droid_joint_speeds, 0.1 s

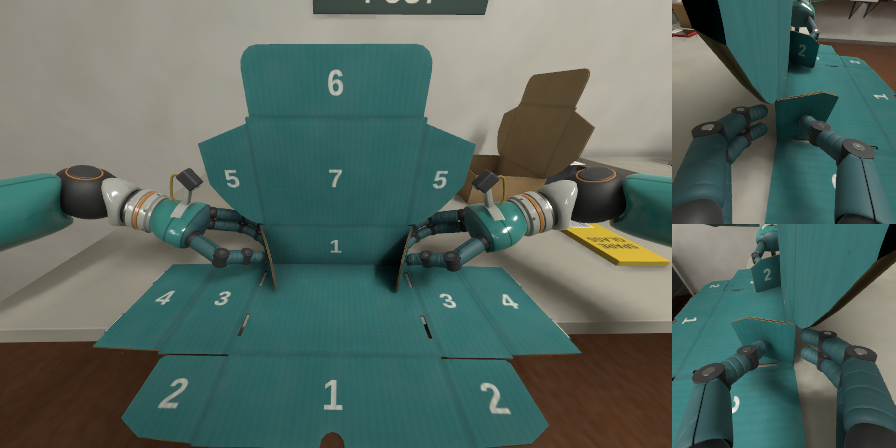R joints 39 46 -34 78 119 -61 7, 490 -124 847, 7 91 -41, 100 -7 1, 35, tips 0 -26 146, 12 26 146, -12 27 147. L joints 39 41 -28 74 114 -68 7, 497 124 846, 5 -91 -41, -100 -5 -1, 35, tips 0 26 146, 12 -26 147, -12 -26 147. Torso joints 480. Base. Head 0 30. Camera 198 0 1059, 87 0 -50, 0 -100 0

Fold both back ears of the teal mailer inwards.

[-0.12, 0.04, -0.04, 0.39, -0.20, 0.48, 0.35, 0.80, 0.000, 0.017, 0.008, 0.000, -0.013, 0.000, 0.000, -0.013, 0.000, -0.08, 0.13, -0.18, 0.37, -0.03, 0.54, 0.30, 0.80, 0.000, -0.017, -0.001, 0.000, 0.013, 0.000, 0.000, 0.013, 0.000, -0.003, 0.000, 0.000, 0.00, 0.00, 0.00]
